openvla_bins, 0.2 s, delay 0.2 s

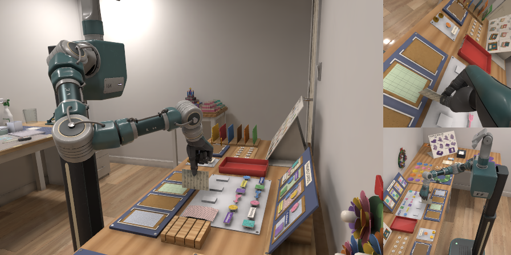R 13 150 928, -3 100 5, 42 -4 91, 0, tips 15 40 125, 17 51 125, 6 45 66, -10 42 58, -22 41 53. Base. Camera 420, -4 -98 -21

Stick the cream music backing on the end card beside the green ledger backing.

113 124 155 128 134 129 0 128 128 128 128 128 128 128 128 128 128 128 128 128 128 128 128 128 128
